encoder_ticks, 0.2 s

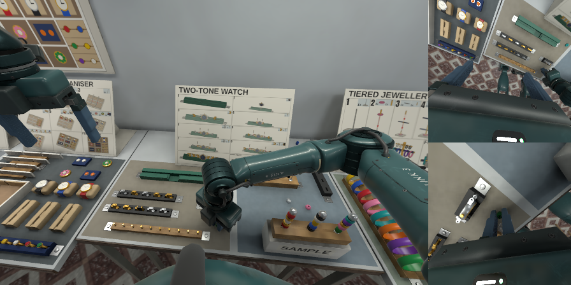R joints 76 25 -97 118 -107 86 144, 324 -44 14, 0 -1 -100, -76 -65 1, 11. L joints 114 57 -88 108 -71 107 -126, 403 259 289, 1 0 -100, 0 -100 0, 110. Torso joints 313. Base. Camera 114 -10 491, 76 -9 -64, -11 -99 0
2908,2329,947,3389,826,3021,3688,11,3346,2698,1047,3277,1245,3261,614,110,313,0,0,2048

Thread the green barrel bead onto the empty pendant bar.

2910,2330,949,3391,829,3023,3689,9,3346,2698,1047,3277,1245,3261,614,110,314,0,0,2048
